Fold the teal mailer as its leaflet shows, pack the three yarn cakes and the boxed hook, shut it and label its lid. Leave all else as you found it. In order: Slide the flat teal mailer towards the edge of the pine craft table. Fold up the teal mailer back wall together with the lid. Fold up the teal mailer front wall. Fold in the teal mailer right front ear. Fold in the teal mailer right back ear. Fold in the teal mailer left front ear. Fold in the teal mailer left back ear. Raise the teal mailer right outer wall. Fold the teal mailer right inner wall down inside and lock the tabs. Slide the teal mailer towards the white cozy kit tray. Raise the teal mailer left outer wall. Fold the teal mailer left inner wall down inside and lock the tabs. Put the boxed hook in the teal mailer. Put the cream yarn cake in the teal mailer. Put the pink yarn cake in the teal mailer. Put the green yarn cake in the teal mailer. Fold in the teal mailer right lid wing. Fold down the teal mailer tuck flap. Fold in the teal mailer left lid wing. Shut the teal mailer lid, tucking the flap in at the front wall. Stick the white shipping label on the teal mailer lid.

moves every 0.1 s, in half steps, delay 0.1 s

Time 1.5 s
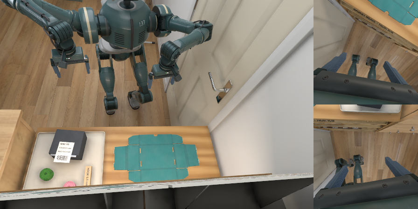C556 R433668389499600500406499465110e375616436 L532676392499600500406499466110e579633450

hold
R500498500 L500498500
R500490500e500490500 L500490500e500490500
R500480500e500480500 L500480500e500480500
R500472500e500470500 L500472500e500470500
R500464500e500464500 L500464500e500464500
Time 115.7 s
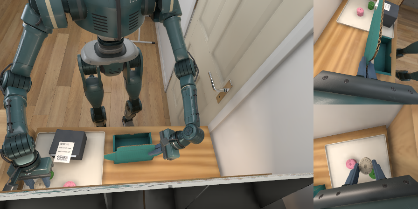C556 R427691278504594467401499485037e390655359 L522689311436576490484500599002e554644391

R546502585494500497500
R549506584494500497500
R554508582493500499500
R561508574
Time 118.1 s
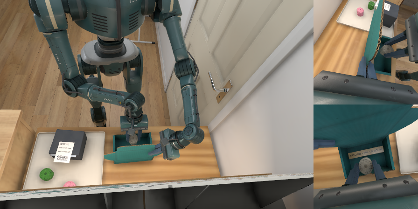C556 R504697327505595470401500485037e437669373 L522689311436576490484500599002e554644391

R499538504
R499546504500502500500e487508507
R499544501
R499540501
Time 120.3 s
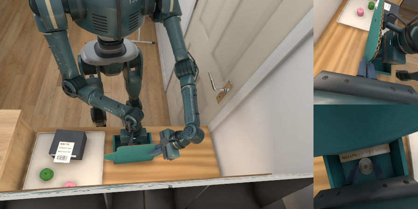C556 R505713320504595470401500486043e437669372 L522689311436576489484501599002e554644391

hold
R500496500
R499472507
R496444513
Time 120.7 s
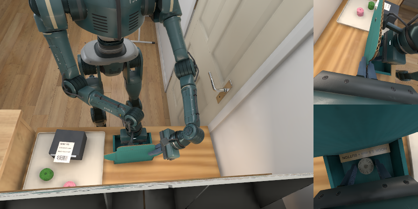C556 R505713320504595470401500486053e437669372 L522689311436576490484500599002e554644391

R479438513494500500500
R458448509490500499500
R431462499487500499500
R411472488487500499500e417512502
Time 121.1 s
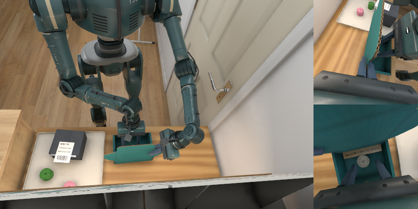C556 R500701322505594466401500485053e433670373 L522689311436576490484500599002e554644391

R402482480494500500500e414504496
R402488474503500500500
R402488468507500501500
R402488468507500501500
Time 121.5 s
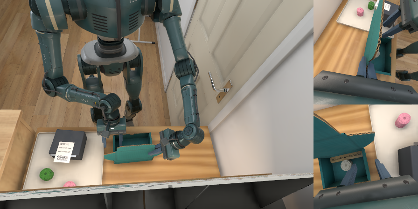C556 R477696317506592462401500485053e411671372 L522689311436576490484500599002e554644391

R405490465507500501500
R409490461507502501500
R423490450507502501500
R436490437509500503500
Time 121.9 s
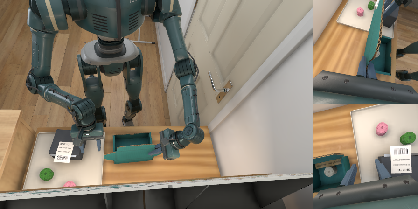C556 R457693309505594467401500485053e399668370 L522689311436576490484500599002e554644391

R451490424511500503500
R463492415511500503500
R472502414511500503500
R477518421510500501500
